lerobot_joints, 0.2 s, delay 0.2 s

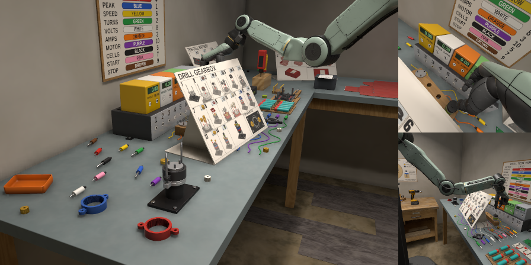R joints -4 39 69 26 -80 -30, 762 166 163, -9 11 -99, 78 63 0, 15, tips 20 32 149, 21 80 150, 8 52 89, -13 49 79. Torso joints 719. Base. Camera -332 1034 443, 76 -56 -34, -59 -81 1
{"j1.pos": -4.5, "j2.pos": 38.6, "j3.pos": 69.1, "j4.pos": 26.1, "j5.pos": -80.0, "j6.pos": -29.9, "grip.pos": 13, "thumb_x.pos": 19.6, "thumb_y.pos": 32.2, "thumb_z.pos": 149.0, "index_x.pos": 20.8, "index_y.pos": 79.7, "index_z.pos": 150.4, "middle_x.pos": 8.1, "middle_y.pos": 52.3, "middle_z.pos": 89.2, "ring_x.pos": -13.3, "ring_y.pos": 48.5, "ring_z.pos": 79.5, "t1.pos": 718.9, "forward.pos": 0.0, "left.pos": 0.0, "turn_left.pos": 0.0}

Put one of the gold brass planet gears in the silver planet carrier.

{"j1.pos": -0.8, "j2.pos": 38.7, "j3.pos": 63.8, "j4.pos": 29.2, "j5.pos": -77.9, "j6.pos": -34.7, "grip.pos": 12, "thumb_x.pos": 19.8, "thumb_y.pos": 32.2, "thumb_z.pos": 149.0, "index_x.pos": 20.7, "index_y.pos": 79.6, "index_z.pos": 150.4, "middle_x.pos": 8.0, "middle_y.pos": 52.5, "middle_z.pos": 88.5, "ring_x.pos": -13.3, "ring_y.pos": 48.5, "ring_z.pos": 79.6, "t1.pos": 718.9, "forward.pos": -0.1, "left.pos": 0.0, "turn_left.pos": 0.0}
